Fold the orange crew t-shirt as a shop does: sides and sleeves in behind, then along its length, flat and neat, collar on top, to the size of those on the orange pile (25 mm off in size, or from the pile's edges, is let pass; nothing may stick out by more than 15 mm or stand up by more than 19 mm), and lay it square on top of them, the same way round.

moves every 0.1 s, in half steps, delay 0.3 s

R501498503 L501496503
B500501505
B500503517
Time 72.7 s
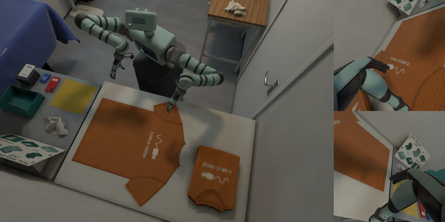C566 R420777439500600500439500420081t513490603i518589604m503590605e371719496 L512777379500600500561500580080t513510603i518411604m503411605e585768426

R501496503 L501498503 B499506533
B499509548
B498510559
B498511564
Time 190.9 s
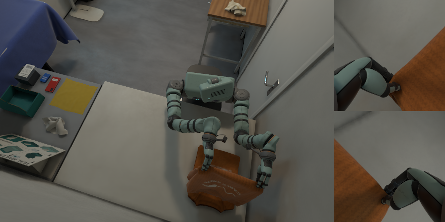C566 R544723275477558422483419444001t509527604i518539605m504542607e515770349 L601723258477559422517581556001t517473605i518458605m503461606e616783331

hold
L500496504
hold
hold
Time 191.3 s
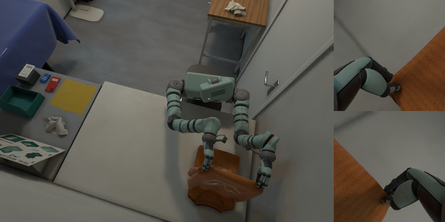C566 R544723275477558422483419444001t509527604i518539605m504542607e515770349 L601723257477559422517581556001t517473605i518458605m503461606e616783331

hold
hold
hold
hold
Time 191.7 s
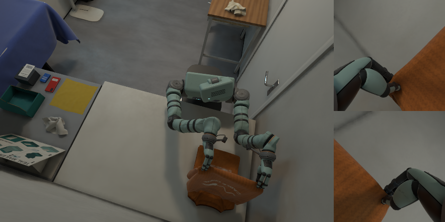C566 R544723275477558422483419444001t509527604i518539605m504542607e515770349 L601723257477559422517581556001t517473605i518458605m503461606e616783331

hold
hold
hold
hold
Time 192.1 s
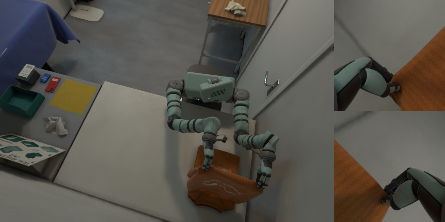C566 R544723275477558422483419444001t509527604i518539605m504542607e515770349 L601723257477559422517581556001t517473605i518458605m503461606e616783331

hold
hold
hold
hold
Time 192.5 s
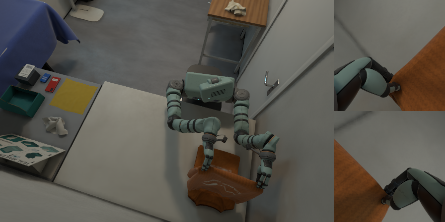C566 R544723275477558422483419444001t509527604i518539605m504542607e515770349 L601723257477559422517581556001t517473605i518458606m503461606e616783331

hold
R499498497 L502494501498498499500
R502496489500498500500 L502494497
R502496485498498499500 L503494488498498499500
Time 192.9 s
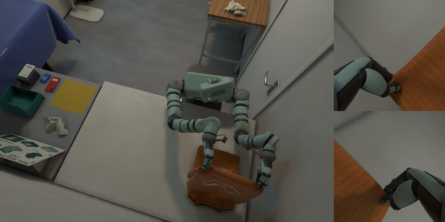C566 R544723275477558422483419444001t509527604i518539605m504542607e515770349 L601723257477559422517581556001t517473605i518458605m503461606e616783331

R499498481498498499500 L501496482496498500500
R498498480497498501500 L498498483496498500500
R497498485496498500500 L498498483497498501500
R496498486 L497496485497498501500
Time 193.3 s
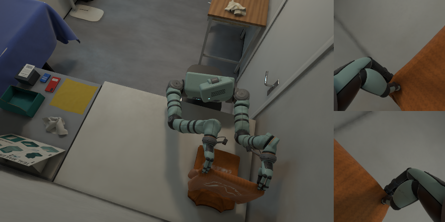C566 R544723272477558422484418444001t509527604i518539605m504542607e515769349 L601723255478558422516581556001t517473605i518458606m503461606e617782331

R495498485496498500500 L496496486496500500500
R496498484496498500500 L496498484496500500500
R495498481496498500500 L495500481496498500500
R495498481496498500500 L496500479496498500500
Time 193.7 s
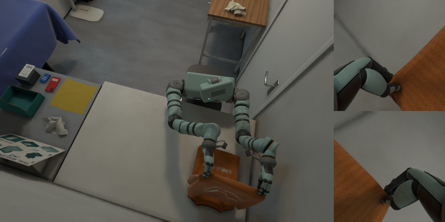C566 R544723267478556420484417446001t509527604i518539605m504542607e515768349 L601723250480556420516583554001t517473605i518458606m503461606e618782330

R495500481497496498500 L496498479495498501500
R496500479495496497500 L496498479
R494500478494496499500 L496500479496500500500
R494500478496496500500 L494500478496500500500
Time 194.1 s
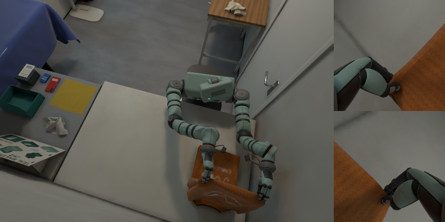C566 R543723262479554418485416448001t509527604i518539605m503542607e515768350 L600724246480554418515584552001t517473605i518458606m503461606e619781330

R492500477496496500500 L494500478495498501500
R494502478494496499500 L496500479495498501500
R495504481495496497500 L496502479496500500500
R495504481495496497500 L495504481496500500500
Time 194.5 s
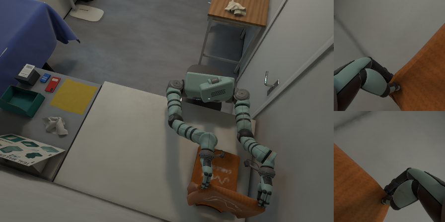C566 R542724255483551416486414451001t509527604i518539605m503542607e516768350 L599724239481551416514586549001t517473605i518458606m503461606e620779331

R495504481496496500500 L497504482495498501500
R496506484496496500500 L497504485
R498506487497494498500 L496506486497500501500
R497506489497494498500 L495506488496500500500
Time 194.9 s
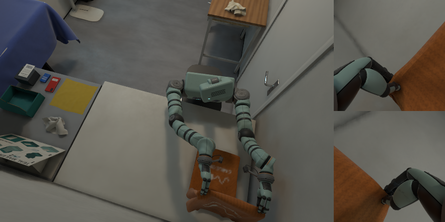C566 R541725250486548414486413453001t509527604i518539605m503542607e517767350 L598726233481549415514587547001t517473605i518458606m503461606e620777331

R495508488497496498500 L497506489496498500500
R495512485496498500500 L496512486
R494516487496498500500 L495518485497500501500
R493520489 L495520488
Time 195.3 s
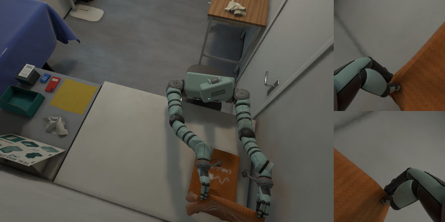C566 R541727245490546412487412455001t509527604i518539605m503542607e517767350 L598727229482546413513589544001t517473605i518458606m503461606e620776331

R493520492 L495520493
R495518497 L497518498
R496514500 L497514501
R496510502 L498510503
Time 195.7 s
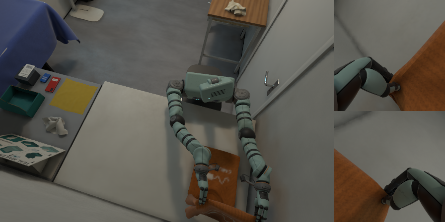C566 R540731242491545411487411456001t509527604i518539605m503542607e518769349 L597731225482545413513589543001t517473605i518458606m503461606e620775331

R498508503 L499506506
L499502506
hold
hold
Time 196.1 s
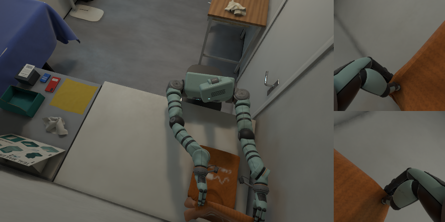C566 R539735240491545411487411457001t509527604i518539605m503542607e518771349 L597735223482545413513589543001t517473605i518458606m503461606e620777331

hold
hold
R499498509 L499498509
Li495531480
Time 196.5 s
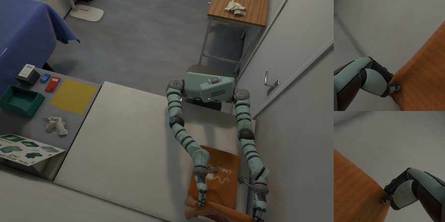C566 R539736240491545411487411457001t509527604i518539605m503542607e517771349 L597736223482545413513589543001t517473605i518458606m503461606e620778331

R498498508 L499496509
hold
hold
hold
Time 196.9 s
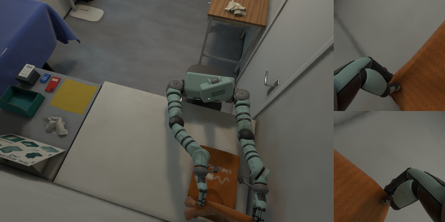C566 R540736240491545411487411457001t509527604i518539605m503542607e517772348 L597736223482545413513589543001t517473605i518458606m503461606e620779331

hold
hold
hold
hold
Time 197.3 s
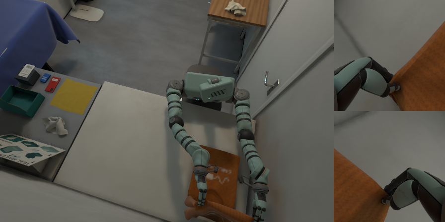C566 R540736240491545411487411457001t509527604i518539605m503542607e517772348 L597736224482545413513589543001t517473605i518458606m503461606e620779331

hold
hold
hold
hold
hold
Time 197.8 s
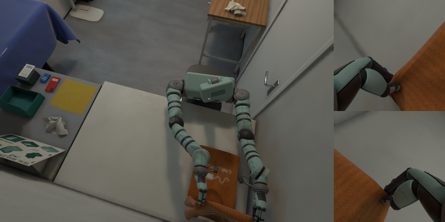C566 R540736240491545411487411457001t509527604i518539605m503542607e517772348 L597736224482545413513589543001t517473605i518458606m503461606e620779331

R499502506 L500504507
R499508506 L500510507501500498500
R499512506503500499500 L499512506
R498512508 L499512506503498499500
R500510512 L501510510
R500510512e489508498 L502508513
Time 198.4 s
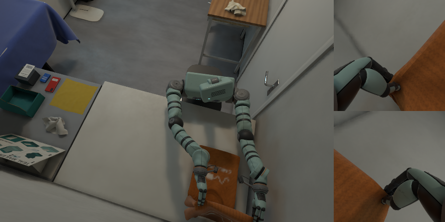C566 R540737240491545411487411456001t509527604i518539605m503542607e516773348 L597737224482546413513589544001t517473605i518458606m503461606e620781330

R500510512e490506497 L502508513
R500508512501500498500e495510497 L500508512
R502508513503500499500 L502510513503500499500
R503508515504500500500 L503508515505500499500
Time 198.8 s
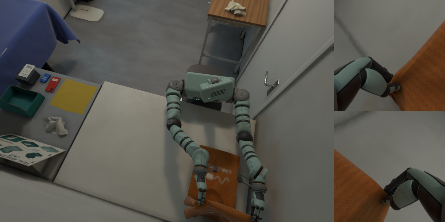C566 R540740241491546412487411455001t509527604i518539605m503542607e513776347 L597740225483547413513588545001t517473605i518458606m503461606e620785330

R501506519 L503506518
R502506520504500498500 L502506520503500499500
R503508518505502499500 L503508518503500499500
R503508518 L505508519503500499500
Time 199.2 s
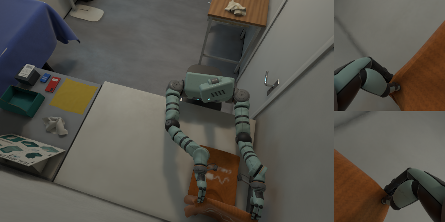C566 R541743243491548413487413453001t509527604i518539605m503542607e511778347 L598743227483549414514587547001t517473605i518458606m503461606e621789329

R504508521503500499500 L505508519505500499500
R502508520505500499500 L502506520
R504506521 L502506520503500499500
R505506524503502499500 L504508521504500498500
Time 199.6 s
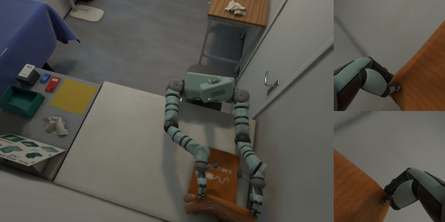C566 R542746247490550414486414451001t509527604i518539605m503542607e509781347 L599746230483551416514586549001t517473605i518458606m503461606e621795329

R505508524504502500500 L505506524505500499500
R506506522504502500500 L505506524
R505506524504502500500 L505506524503500499500
R505510524504502500500 L507508525505500499500
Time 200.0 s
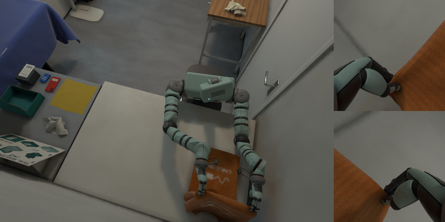C566 R542748251490553416485416449001t509527604i518539604m503542607e508784346 L600748234484554417515584552001t517473605i518458605m503461606e621799329

R505508524505502499500 L507508525505500499500
R505506524505502499500 L506508522505500499500
R503504515 L503504515
hold
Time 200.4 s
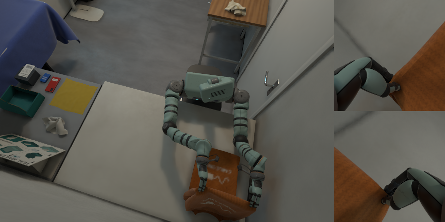C566 R544750255489556418485417446001t509527604i518539604m503542607e507787346 L601750238484556419516583554001t517473605i518458605m503461606e621803330

R500496504
hold
hold
hold
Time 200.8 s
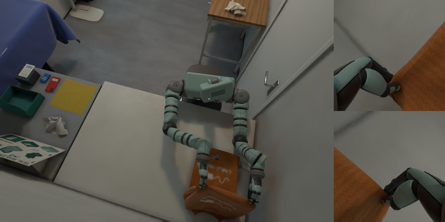C566 R544752257488558419484419444001t509527604i518539604m503542607e507789346 L602752241485558420516581556001t517473605i518458605m503461606e621805330

R499496502 L499494502
R500496500 L498494499
hold
hold
hold
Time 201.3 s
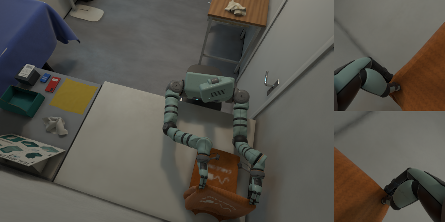C566 R545752257488558419484419444001t509527604i518539604m503542607e507789346 L602752241485558420516581556001t517473605i518458605m503461606e621805330

hold
R499496502 L499496502 B499500500
R499496495 L498496496 B497500500
R498496492 L498494492 B494500500
R497496489500500500500 L498494487 B491500500
R496494484 L496494484 B489500500
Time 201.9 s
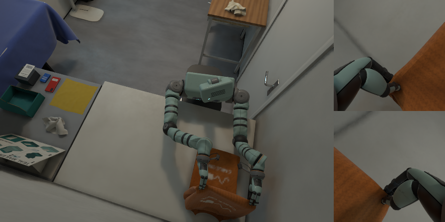C566 R545752257488558419484419444001t509527604i518539604m503542607e508789346 L601752240485558420516581556001t517473605i518458605m503461606e621804330

R496494479 L495494481 B487501500
R495496476 L495496476 B486501499
R495496476 L498496476 B486500499
R494496478 L495496476 B486500500
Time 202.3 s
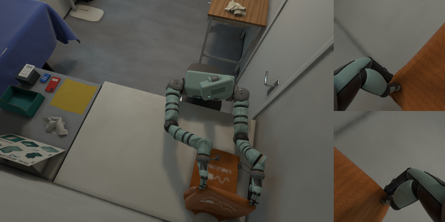C566 R545752257488558419484419444001t509527604i518539604m503542607e510787350 L601752240484558420516581556001t517473605i518458605m503461606e621801333

R493498480 L493496480 B487500500
R497496482 L496496484 B489500500
R496496486 L496498486 B490500500
R496498491 L499496490 B493501500
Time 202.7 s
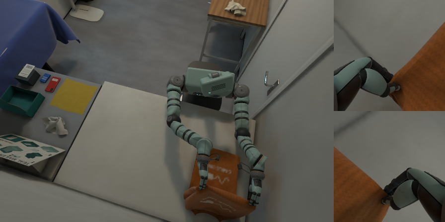C566 R544752257488558419484419444001t509527604i518539604m503542607e514783356 L601752240484558420516581556001t517473605i518458605m503461606e623796339

R497496498 L499496497 B496501500
L500498500
hold
hold
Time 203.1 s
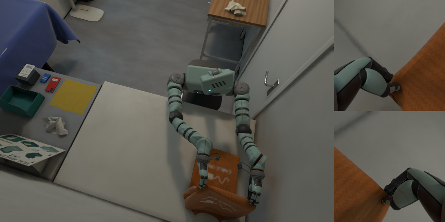C566 R545751257488558419484419444001t509527604i518539604m503542607e517781361 L601751241484558420516581556001t517473605i518458605m503461606e624792343

hold
L499494506
hold
hold
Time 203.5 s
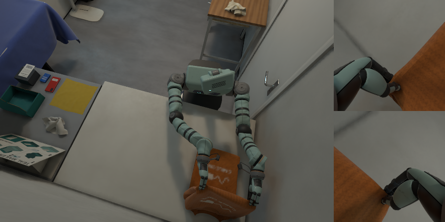C566 R545752257488558419484419444001t509527604i518539604m503542607e517781361 L601752240484558420516581556001t517473605i518458605m503461606e624792343

hold
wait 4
R501502514 L502502513
R503506523503502499500 L503506523503500499500
R503508523504502500500 L505508524
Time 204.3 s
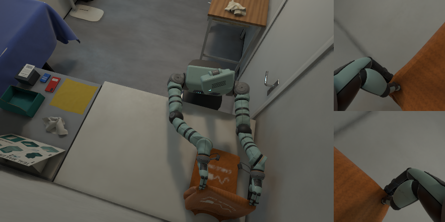C566 R545752257488558419484419444001t509527604i518539604m503542607e517781361 L601752240484558420516581556001t517473605i518458605m503461606e624792343

R505508524504502500500 L505506524503500499500
R504508525 L505508524
R505508524504502500500 L505508524503500499500
R503506523 L505508524505502499500
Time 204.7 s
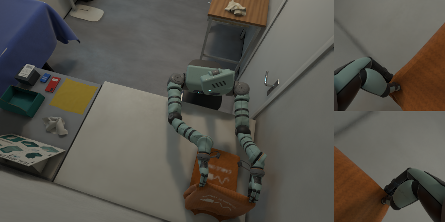C566 R545754260487559421483420443001t509527604i518539604m503542607e516783361 L602754244485559421516580557001t517473605i518458605m503461606e624796343

R505506524504502500500 L505508524
R504510525504502500500 L504510525503500499500i495530480
R505512524504502500500 L507508525505500499500
R505510524504502500500 L505510524505500499500
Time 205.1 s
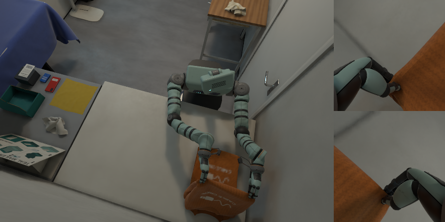C566 R546756264486561422483421441001t509527604i518539604m503542607e514787360 L604756248485561423517579559001t517473605i518458605m503461606e624801344

R505510524504502500500 L505510524505500499500
R505510524507502500500 L505510524505500499500
R505512524 L505510524505500499500
R506510526505502499500 L504510525505500499500
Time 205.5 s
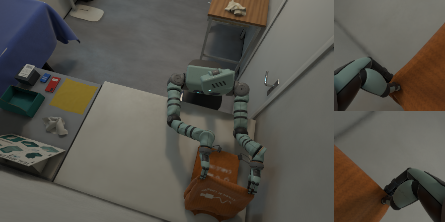C566 R548759269485564424482423439001t509527604i518539604m503542607e514791360 L605759253485564424518577561001t517473605i518458605m503461606e624806344

R505510524505502499500e500508500 L505508524505500499500
R503506515 L504502516
R500498507502500501500 L500498507
hold
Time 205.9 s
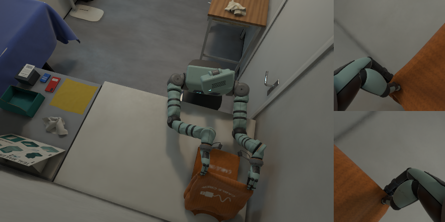C566 R549762274485567427481426436001t509527604i518539604m503542607e515795360 L606762257485567427519574564001t517473605i518458605m503461606e624810345

hold
hold
R498498503 L499498502
hold
R499498502e497496505 L499498502e503496506
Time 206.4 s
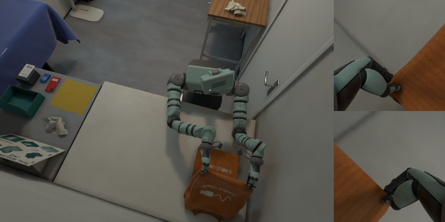C566 R550763276484568429481427434001t509527604i518539604m503542607e514795360 L607763259486568428519573565001t517473605i518458605m503461606e624811345

R499498502e497490510 L498498503e505492512
Re496486511 Le505490515
Re495486513 L500500504e506490517
R499502502e496482516 Le510484519
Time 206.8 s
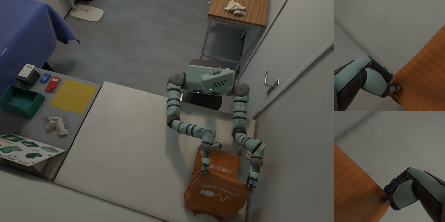C566 R550764275484568428481427434001t509527604i518539604m503542607e514795360 L607764259486568428519573565001t517473605i518458605m503461606e624811346

R499502502e496478519 Le510480522
Re495474520 L499500502501500498500e509478524
Re497470521 Le510476527
Re499468522 Le509474528
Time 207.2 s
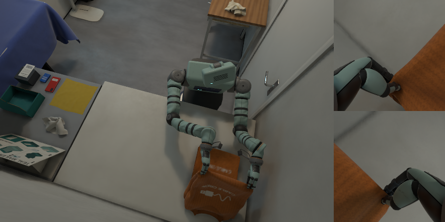C566 R550764275484568428481427435001t509527604i518539604m503542607e513791363 L607764259486568428519573565001t517473605i518458605m503461606e625808349

Re500468523 Le509472528
Re503468523 Le510470527
Re503466523 Le508468526
Re504464521 Le508466526
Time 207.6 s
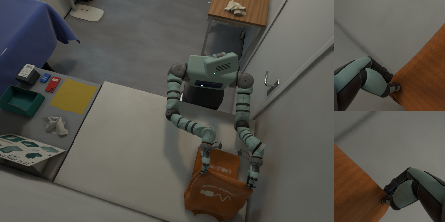C566 R550764275484568428481427435001t509527604i518539604m503542607e512785368 L606764259486568428520573565001t517473605i518458605m503461606e627803355

Re507464520 L500498504e507466525
R500496504e509464521 L500496504e508464523
Re510464519 Le508462523
Re510462519 Le506460522
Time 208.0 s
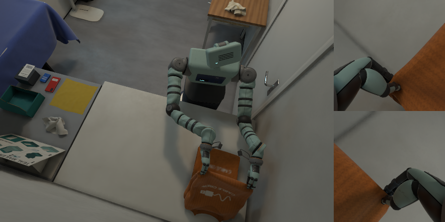C566 R549764275484568428481427435001t509527604i518539604m503542607e512777373 L607764259486568428519573565001t517473605i518458605m503461606e629797361

Re512460519 Le505460519
R500496504e513462517 L500496504e505458519
Re514464515 Le504460516
R498496503e514470512 L498496503e503466511
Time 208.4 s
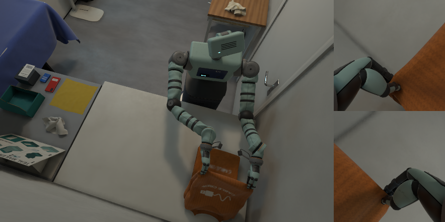C566 R550764275484568428481427435001t509527604i518539604m503542607e513770378 L607764259486568428520573565001t517473605i518458605m503461606e630789367

Re511478509 L498494503e500472507
R498496503e510482506 Le501478505
R498492503e507484504
Re506490501
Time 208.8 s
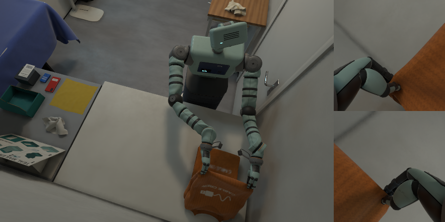C566 R550764276484568428481427435001t509527604i518539604m503542607e516762381 L607764259486568428519573565001t517473605i518458605m503461606e631781371

L500492504
hold
hold
hold
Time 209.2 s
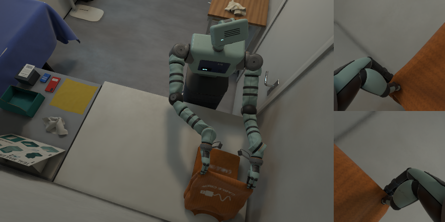C566 R549764275484568429481427434001t509527604i518539604m503542607e516760382 L607764259486568428520573566001t517473605i518458605m503461606e632779372

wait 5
R502502513 L502502513
R505510524 L504508521
R506512526502502501500 L505512524
R506512526 L506512526502498501500
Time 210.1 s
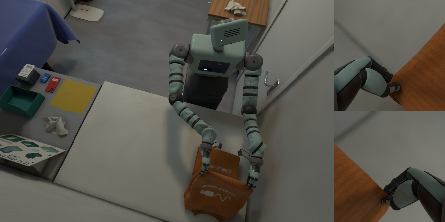C566 R549763275484568429481427434001t509527604i518539604m503542607e516760382 L607764259486568428520573566001t517473605i518458605m503461606e632779372

R507514525 L507512525
R505512524 L505512524
R505512524503500499500 L505512524
R505512524 L505512524501500498500
